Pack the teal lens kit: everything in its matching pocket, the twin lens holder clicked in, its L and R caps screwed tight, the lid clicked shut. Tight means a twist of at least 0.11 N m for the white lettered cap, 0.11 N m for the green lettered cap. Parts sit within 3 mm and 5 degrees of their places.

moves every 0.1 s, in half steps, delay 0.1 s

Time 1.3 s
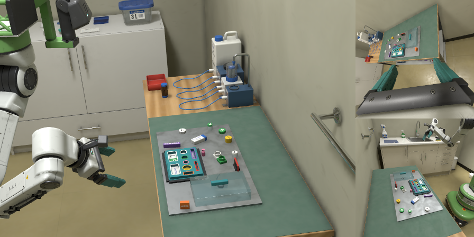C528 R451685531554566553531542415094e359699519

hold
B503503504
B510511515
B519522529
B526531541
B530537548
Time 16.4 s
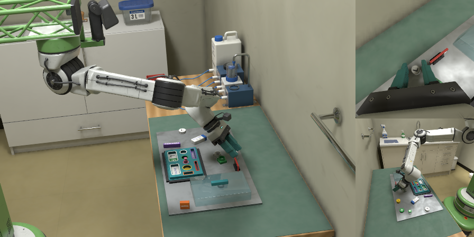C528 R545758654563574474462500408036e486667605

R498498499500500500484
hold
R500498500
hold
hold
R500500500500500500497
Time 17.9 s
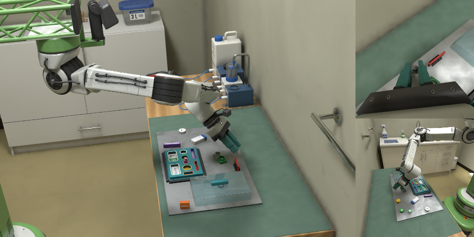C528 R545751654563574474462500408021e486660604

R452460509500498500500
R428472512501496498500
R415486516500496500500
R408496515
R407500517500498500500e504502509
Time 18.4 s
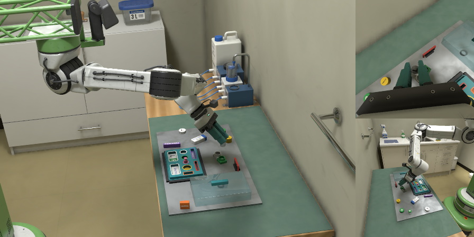C528 R532744657563573476464500407021e485656601

R407500517500496500500e507504513
R409500518500496500500e509506518
R407504517
R410508516499498502500
R425520513499496502500
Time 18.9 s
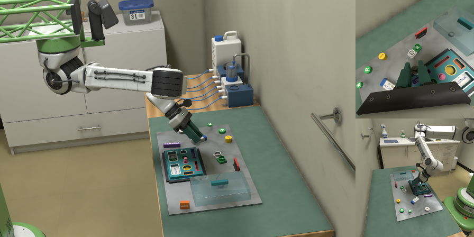C528 R505744662564573478467500406021e487660606

R446532508
R470536505
R490530502
R500518500500500500500
hold
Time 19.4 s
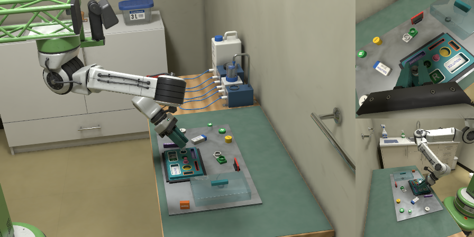C528 R495752663564574478468500405021e487667610

hold
hold
R500508500
R497516501
R497518501
R500514500
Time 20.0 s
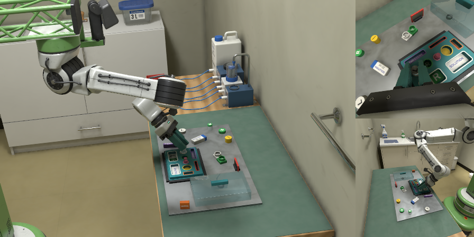C528 R495754663564574479468500405021e487669610

hold
R500502500
hold
hold
R500500500500500500505
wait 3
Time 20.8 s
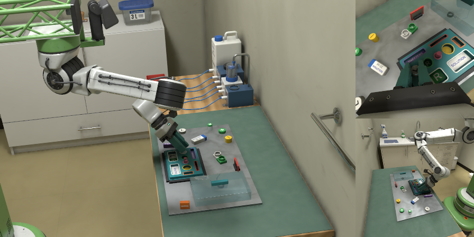C528 R495756663564574478468500405021e487670611

hold
hold
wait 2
R500480500
R503460504500500500510
R514452525500498500500e507466517
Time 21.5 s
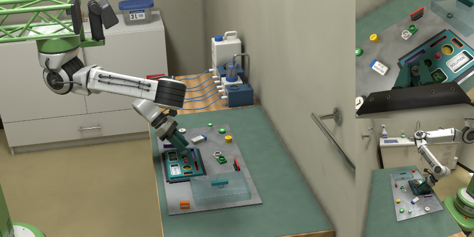C528 R495752664564574479468500405026e487668610

R527458555500496500500e513470541
R540472578500496500500
R548488589500496500500
R550496594500494500500
R549498596
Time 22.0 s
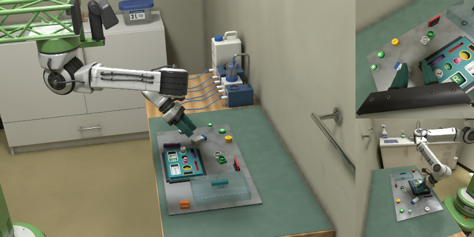C528 R506746683565574481472500404036e490665624

R549498596501496498500
R549500596501494498500
R547504590500494500500
R545510582502494501500
R533518562
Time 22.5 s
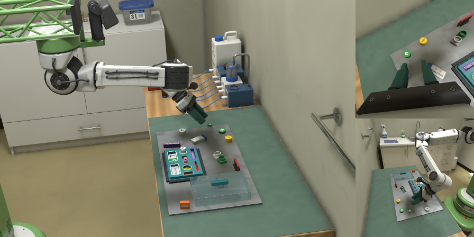C528 R519747707565574483476500403036e490668643

R521522538
R509516518501498498500
hold
hold
R501500498
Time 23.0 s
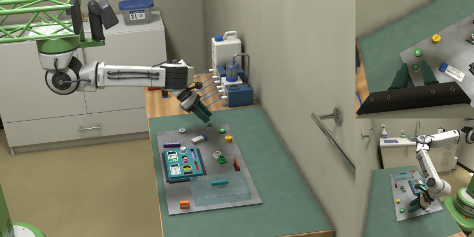C528 R521750713566574485477500403036e490671647

R503502499
R513516498
R520532497
R514538499
R504532500
R500516500
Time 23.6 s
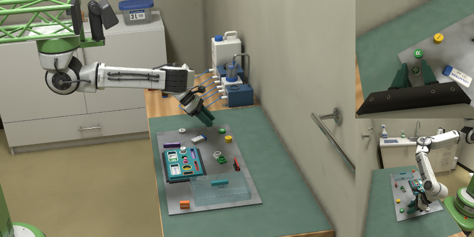C528 R524756712566574485477500403036e489675648

hold
hold
R500500500500500500483
hold
hold
hold
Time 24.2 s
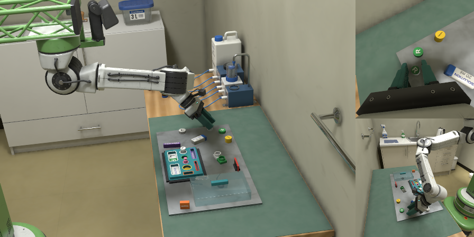C528 R524758712566574485477500403036e489676648

hold
hold
hold
hold
R500478500500500500497e504480502
R500458500
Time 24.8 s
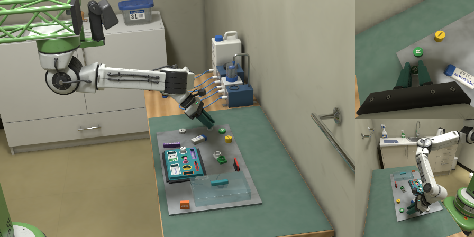C528 R524757712566574485477500403021e489674648

R500448500
R497450496
R488452476
R477458449
R468472429500498500500
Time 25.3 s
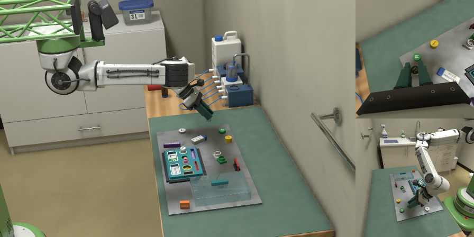C528 R522744707566573485477500403021e491665641

R462488419
R460496413
R458500412
R458500412500498500500
R458500412
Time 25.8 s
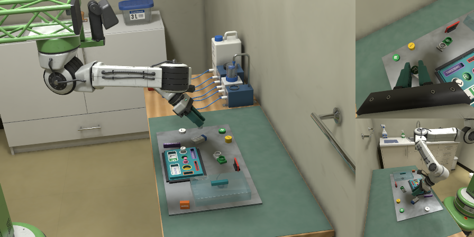C528 R511742685566574486479501402021e490661621

R460500413e487480430
R460500413497500501500
R460500413
R460506413500498500500
R465520425
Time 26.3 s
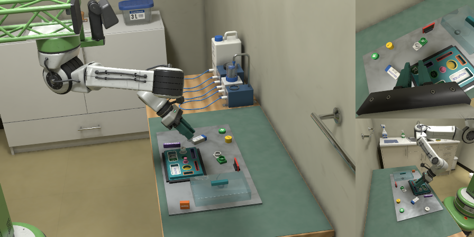C528 R500743662567573487480500402021e485657602

R471534439
R482544466e492522485
R493542487
R500526500
hold
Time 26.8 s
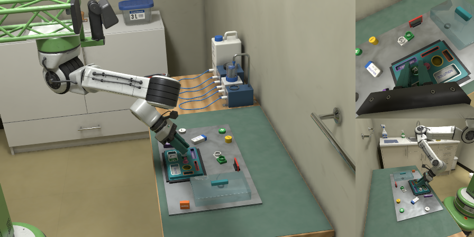C528 R497752654567573487481500402021e483662597

R500500500
hold
R499502502
R499508502
R500514500
R498516499
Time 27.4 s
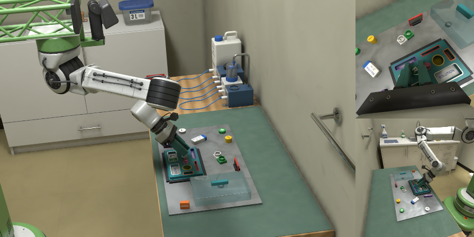C528 R497754654567573487481500402021e483664597

R500516500
hold
R500502500
hold
hold
R498500499500500500505
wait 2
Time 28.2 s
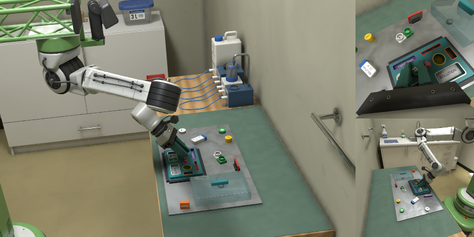C528 R496756654567573487481500402021e483666597

hold
hold
hold
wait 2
R500480500
R504460505500498500517
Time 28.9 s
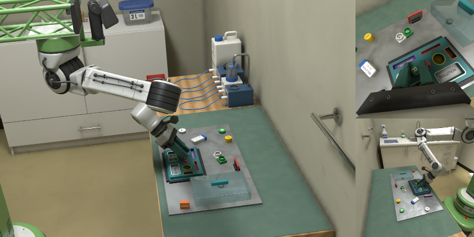C528 R496755654567573487481500402026e483665597

R525450518500490500500
R547456536500480500500e506440510
R566472551500474500500e508448520
R577486559500472500500e508460523
R581496561500472500500
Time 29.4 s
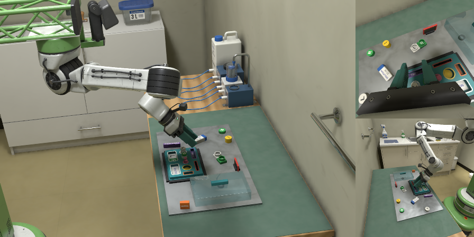C528 R509746664568574498498500400043e484652600

R583498562500472500500
R582502564500472500500e510486532
R580498563501472498500e510486532
R577502559501472498500e510492532
R572508552500474500500e510500532
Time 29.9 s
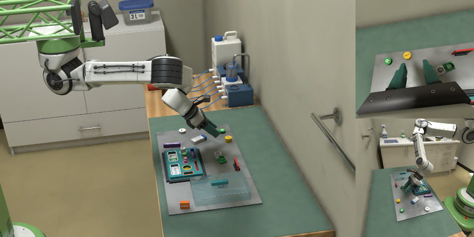C528 R531746680567573515523500403043e487649608

R551520540500480500500e508508527
R530524525502486501500
R512516511502492501500
R504506502
R500500500
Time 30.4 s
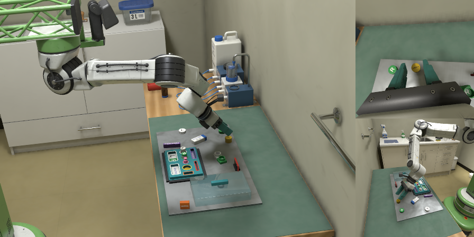C528 R539750686564573523534500406043e488651612

hold
R502502501
R509518505
R519536508
R515540506
R505530503
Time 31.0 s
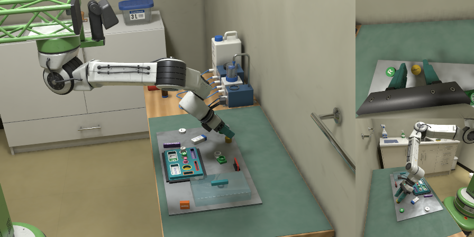C528 R542756687564573523533500406043e489656614

R500516500
hold
hold
R500498500500500500483
hold
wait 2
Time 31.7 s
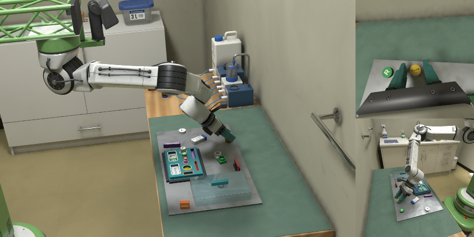C528 R542758687564573523533500406041e489658614

hold
hold
hold
hold
R500480500500500500497e501480503
R500458500e501462503
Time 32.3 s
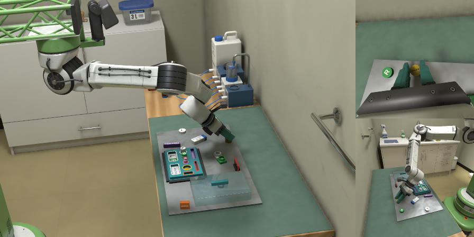C528 R542757687564573523533500406028e489657615

R497448501e497454496
R496448495e496458491
R482454479e490462472
R463458458500498500500e482460452
R448472441e476470438
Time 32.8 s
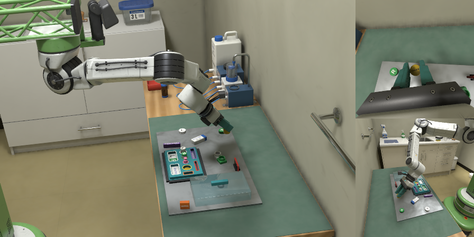C528 R538744683564573523534500406028e487646609

R442486431500498500500e471478430
R437496426500498500500e468488429
R435500425e464492427
R435500427500498500500e456510416
R436500428e447518407
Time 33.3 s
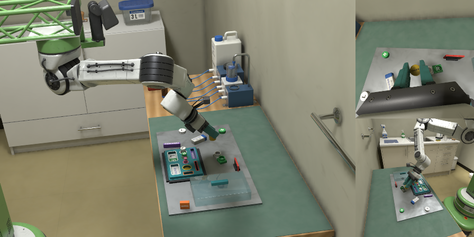C528 R521743664564573524536500407028e477643589

R437500426500498500500e438522404
R437502426500496500500e421536397
R435504425e400552389
R436506428500498500500e390560396
R445518437e394562414
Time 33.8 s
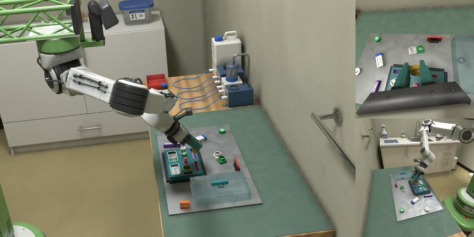C528 R504743644563573525537500407028e454653562

R456534450500498500500e402570437
R475544471e429574463
R489542490e457566482
R500528500e483544498
Re494516499
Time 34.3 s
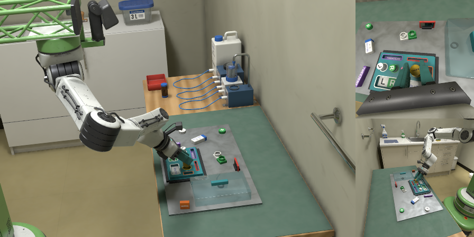C528 R498752638563573526538500408028e438670552

R500500500
hold
R500500500
R500508500
R500516500e488526498
R500518500e481534497
